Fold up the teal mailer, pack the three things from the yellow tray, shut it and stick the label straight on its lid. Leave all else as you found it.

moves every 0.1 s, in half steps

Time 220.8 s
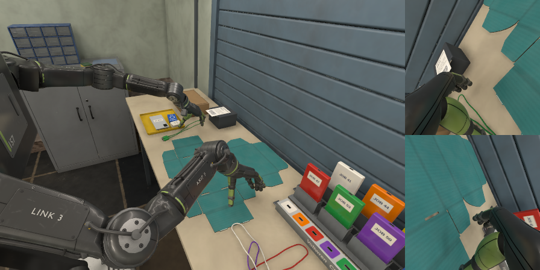C533 R540634369520594472574504567096t515487623i521606624m504606625r487607622l472604602e470587302 L493632475482594528405491469096t515512623i521395624m504394625r487393622l472396602e402568458

R545494525476464486500 L575500434522556505500
R540496522477468487500 L580502435525556505500
R530500519481474489500 L574504441523552504500
R517508510488482493500 L559508451519542504500
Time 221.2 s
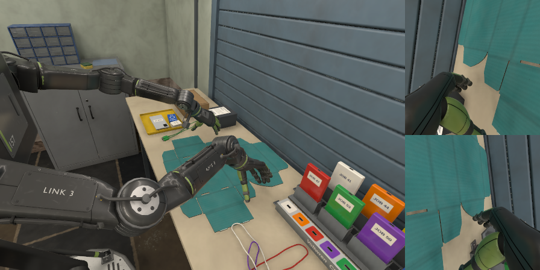C533 R550634374536586463556512582096t515487623i521606624m504607625r487607622l472604602e472581313 L510633463494587549401489509096t515512623i521395624m504394625r487393622l472396602e415568446

R507514504496492495500 L537514466512530502500
R500518500 L517522482506516501500
R496518500 L501524494
R497514498500500500500 L494520499
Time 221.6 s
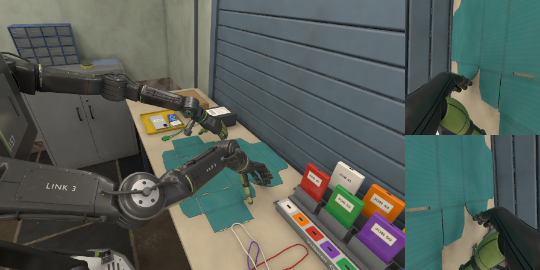C533 R551638375539584463554512584096t515487623i521606624m504607625r487607622l472604602e471581316 L516637458500584554403486522096t515512623i521395624m504394625r487393622l472396602e420571437

R497508498 L493512501
L497502498
hold
hold
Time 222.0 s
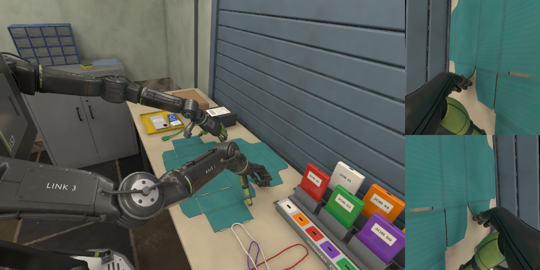C533 R551640375539584463553512584096t515487623i521606624m504607625r487607622l472604602e471582316 L516639458501584554403487522096t515512623i521395624m504394625r487393622l472396602e420572436

hold
hold
Li500501501
R496496500 L494498499
Li501500500
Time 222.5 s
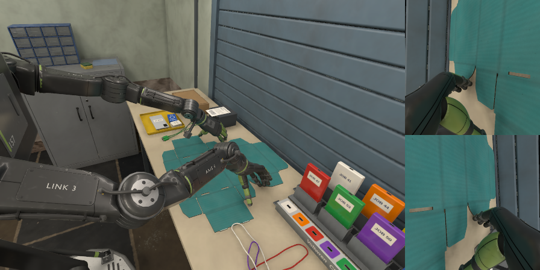C533 R551640375539584463554512584096t515487623i521606624m504607625r487607622l472604602e471582316 L516639458501584554403487522096t515512623i521395624m504394625r487393622l472396602e420572437

L494498499i500499500
hold
hold
hold
R495498497 L493498496
